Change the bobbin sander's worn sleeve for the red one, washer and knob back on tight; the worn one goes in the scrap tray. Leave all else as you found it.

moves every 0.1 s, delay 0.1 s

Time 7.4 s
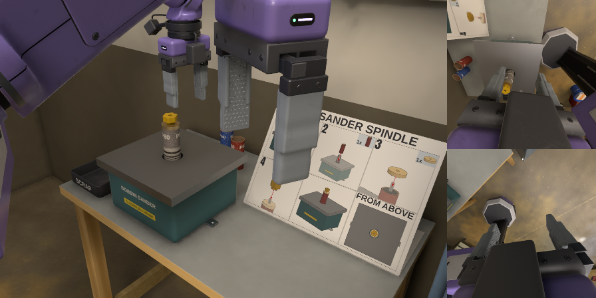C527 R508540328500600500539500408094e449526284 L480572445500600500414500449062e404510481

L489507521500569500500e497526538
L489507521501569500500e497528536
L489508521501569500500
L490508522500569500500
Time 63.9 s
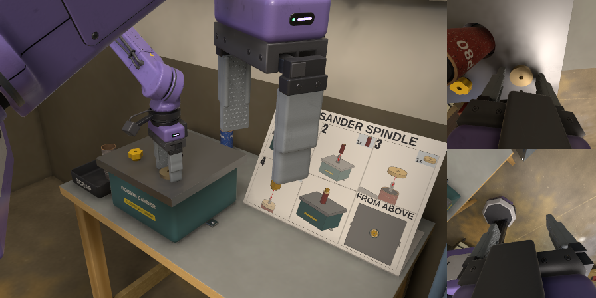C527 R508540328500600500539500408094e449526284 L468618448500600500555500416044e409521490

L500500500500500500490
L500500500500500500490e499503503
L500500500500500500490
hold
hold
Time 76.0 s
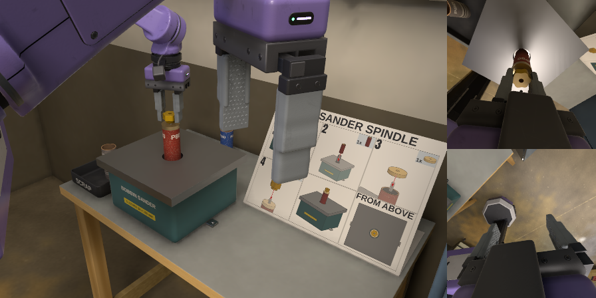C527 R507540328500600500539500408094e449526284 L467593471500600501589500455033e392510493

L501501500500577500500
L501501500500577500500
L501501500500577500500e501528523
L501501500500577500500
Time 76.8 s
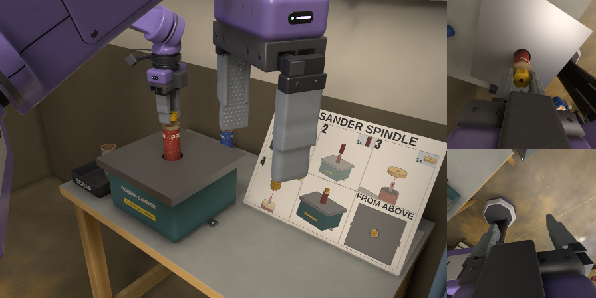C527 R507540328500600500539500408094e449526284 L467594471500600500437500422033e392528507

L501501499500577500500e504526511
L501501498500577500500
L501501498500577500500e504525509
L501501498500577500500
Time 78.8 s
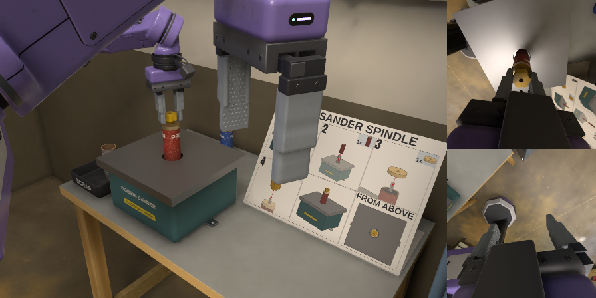C527 R507540328500600500539500408094e449526285 L467594471500600500590500544033e398558514

hold
hold
hold
L500499500500496499500
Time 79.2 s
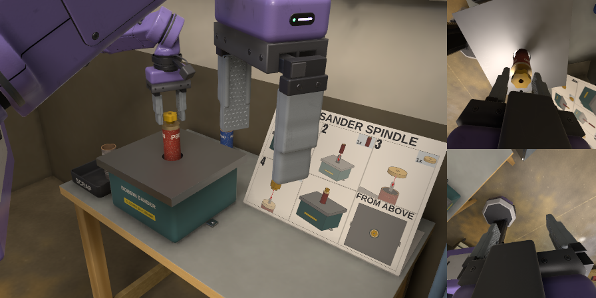C527 R508540328500600500539500408094e449526285 L468594471500600500590500544046e398558514

L500499500500476499500
L500498500500452500500
L500499501500434500500e496480500
L500499501500426500500
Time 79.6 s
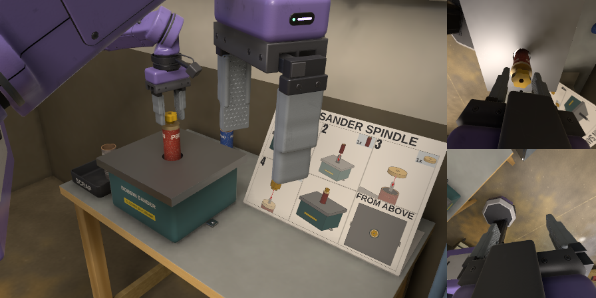C527 R508540328500600500539500408094e449526284 L468594471500600500563500578046e397554514

L499500500500424500500e496481499
L499500500500424500500
L499500500500424500500
L500499500500424500500e495479497
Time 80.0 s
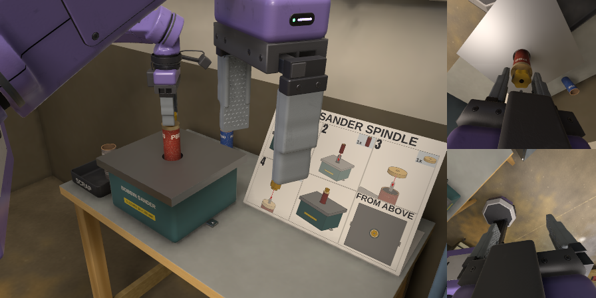C527 R508540328500600500539500408094e449526284 L467594471500600500479500598046e395547514

L500499500500424500500
L500499500500424500500e496481496
L500500500500424500500
L500500500500424500500
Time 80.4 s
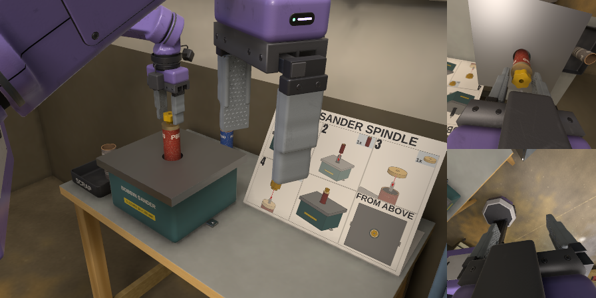C527 R508540328500600500539500408094e449526284 L467594471500600500406500535046e394540512

L500500500500424500500e497479493
L500499500500423500500
L500499500500423500500
L500499500500424500500e497478490
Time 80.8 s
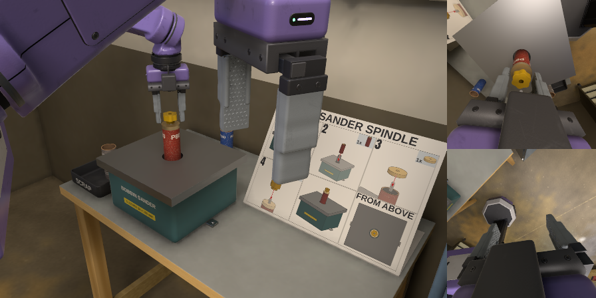C527 R508540328500600500539500408094e449526284 L467594471500600500409500459046e393532509

L500500500500424500500
L500500500500424500500
L500500500500424500500e497476486
L500499501500424500500
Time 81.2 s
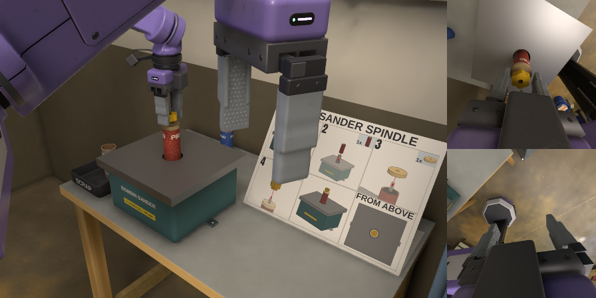C527 R508540328500600500539500408094e449526284 L468594471500600500475500403046e392524505

L500499500500424500500e497476483
L500499501500424499500
L500500500500424499500e498474477
L500500500500424500500
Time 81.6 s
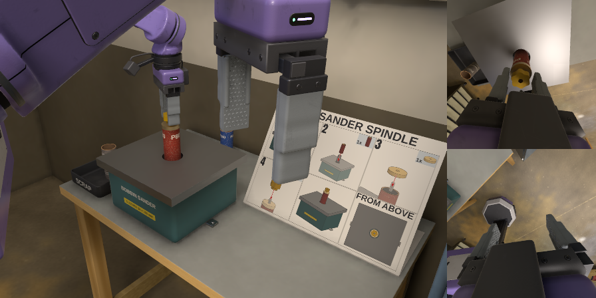C527 R508540328500600500539500408094e449526284 L468594471500600500559500419046e391515498

L499500500499424500500e500475472
L500499500500424500500
L500500500500424500500e501477468
L500500500500424500500
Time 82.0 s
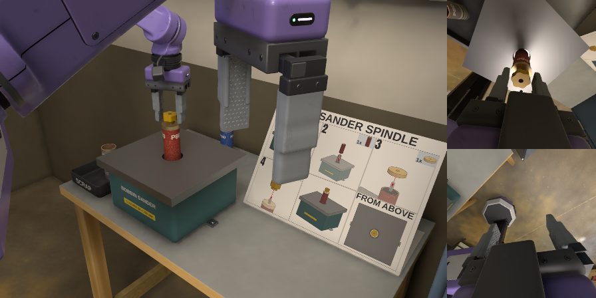C527 R508540328500600500539500408094e449526284 L467594471500600500600500495046e392507487

L500500500500424500500e503480464
L500499501500428499500
L500499501500449499500
L500499501500473500460
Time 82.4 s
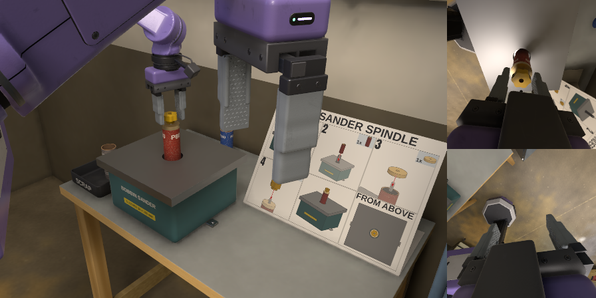C527 R508540328500600500539500408094e449526284 L467594471500600500571500570046e393500475

L500500500500491500460
L500500500500498500466
hold
L500500500500504500500
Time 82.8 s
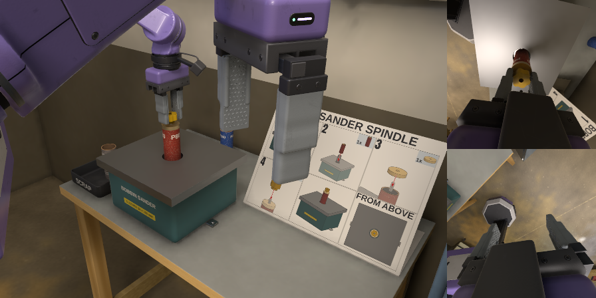C527 R508540328500600500539500408094e449526284 L468593471500600500565500576033e393500474

L499500500500525500500e498506516
L499500500500549500500
L499500500500567500500e496518538
L500500500500574500500
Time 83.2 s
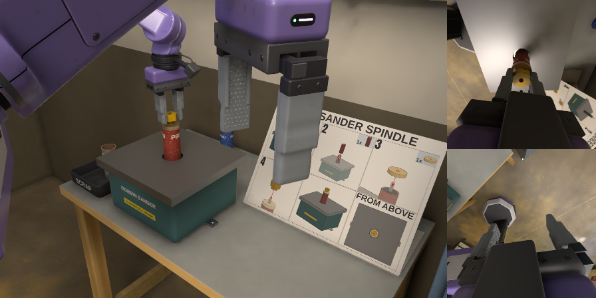C527 R508540328500600500539500408094e449526284 L467594471500600500591500540033e392503481

L500500500500576500500e497525540
L500500500500576500500
L500500500500576500500e499527535
L500500500500576500500
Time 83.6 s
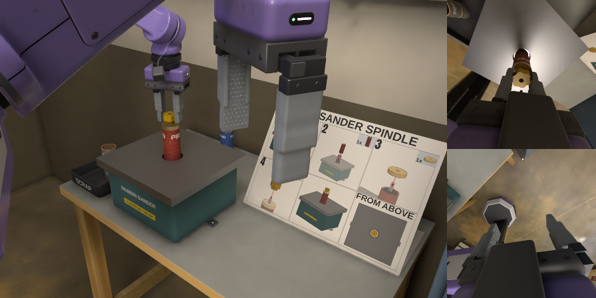C527 R508540328500600500539500408094e449526284 L467594471500600500583500445033e391511493

L501500500500576500500e501528528
L501500500500576500500
L501500500500576500500e502529522
L501500500500576500500
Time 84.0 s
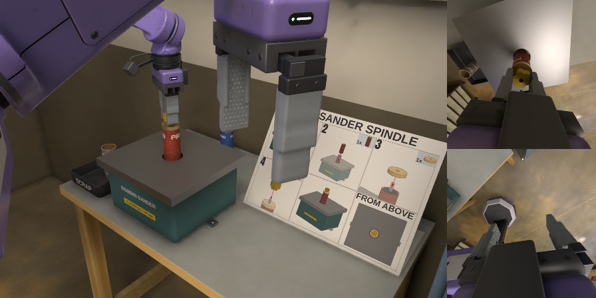C527 R507540328500600500539500408094e449526284 L467594471500600500521500402033e391520502

L501500500500576500500e503527518
L501500500500576500500
L501500499500576500500e503525514
L501500499500576500500
